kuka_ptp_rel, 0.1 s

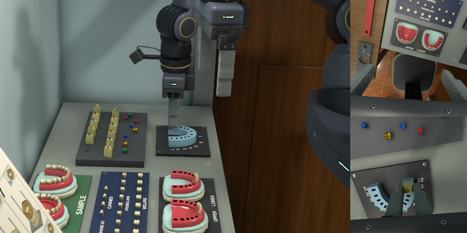R joints 14 39 8 108 -42 39 41, 441 -254 43, -1 0 -100, -25 -97 0, 16. L joints -29 26 -7 90 -16 73 29, 451 95 275, 0 0 -100, 0 -100 0, 110. Torso joints 519. Base. Camera 686 934 580, -19 -90 -40, -98 19 4

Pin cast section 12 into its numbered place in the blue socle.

R: GRIP(23.9)
